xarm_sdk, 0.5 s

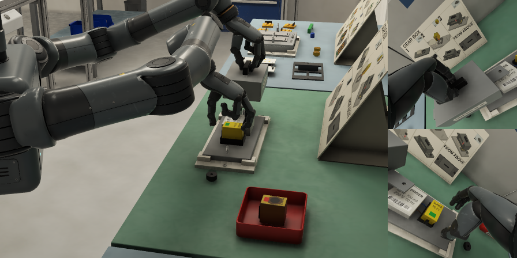R 573 88 95, 1 0 -100, 90 -44 1, 63, tips 17 6 124, 27 86 125, 6 86 125, -13 41 63. L 681 316 162, 0 0 -100, -91 41 0, 8, tips 17 -34 123, 25 -59 124, 6 -59 124, -14 -43 57. Base. Camera 236 -1214 666, 17 90 -40, 98 -19 -1
right.set_servo_cartesian([573.1, 88.5, 94.9, 179.6, -0.4, 64.2])
right.set_gripper_position(560)
right.move_thumb(17.0, 6.3, 123.6)
right.move_index(27.1, 86.0, 124.7)
right.move_middle(5.6, 86.1, 124.9)
right.move_ring(-13.2, 40.8, 63.3)
left.set_servo_cartesian([680.9, 316.4, 162.3, -179.7, 0.0, -114.4])
left.set_gripper_position(73)
left.move_thumb(16.8, -33.9, 122.8)
left.move_index(24.5, -58.6, 124.4)
left.move_middle(5.6, -58.7, 124.4)
left.move_ring(-13.6, -43.0, 56.6)
base.move(0.0, 0.0, 0.0)

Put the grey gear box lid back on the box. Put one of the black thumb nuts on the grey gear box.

right.set_servo_cartesian([514.8, -9.1, 81.2, 179.8, -0.2, 58.6])
right.set_gripper_position(557)
right.move_thumb(16.4, 7.2, 123.6)
right.move_index(27.4, 86.2, 124.7)
right.move_middle(5.6, 87.0, 124.9)
right.move_ring(-13.2, 40.5, 66.9)
left.set_servo_cartesian([633.1, 210.8, 163.9, -179.9, -0.2, -114.5])
left.set_gripper_position(0)
left.move_thumb(19.8, -55.8, 113.9)
left.move_index(23.6, -46.2, 119.6)
left.move_middle(5.6, -48.3, 119.4)
left.move_ring(-13.5, -43.1, 56.6)
